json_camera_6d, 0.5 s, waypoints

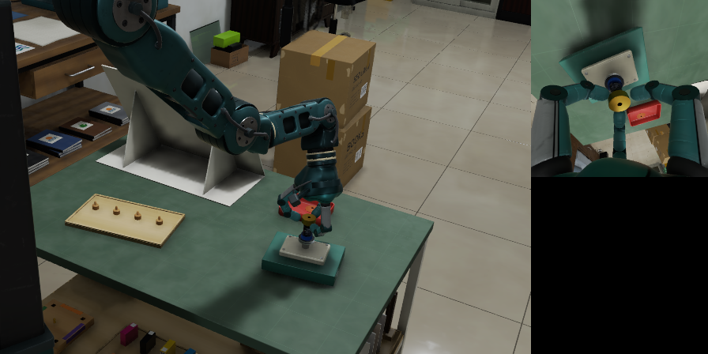R 91 98 1451, -16 76 63, -37 -64 67, 34, tips 0 -25 136, 22 13 136, -22 13 136. Base. Camera 871, 7 -88 -47
{"arm": {"position": [0.091, 0.098, 1.451], "rotation": [-0.913, 0.126, -0.389, -0.375, -0.636, 0.675], "gripper": 0.034, "thumb": [0.000, -0.025, 0.136], "index": [0.022, 0.013, 0.136], "middle": [-0.022, 0.013, 0.136]}, "base": [0.000, 0.000, 0.000]}

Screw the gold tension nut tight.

{"arm": {"position": [0.088, 0.100, 1.448], "rotation": [0.023, 0.473, -0.881, -0.959, -0.237, -0.152], "gripper": 0.035, "thumb": [0.000, -0.026, 0.136], "index": [0.022, 0.013, 0.136], "middle": [-0.022, 0.013, 0.136]}, "base": [0.000, 0.000, 0.000]}
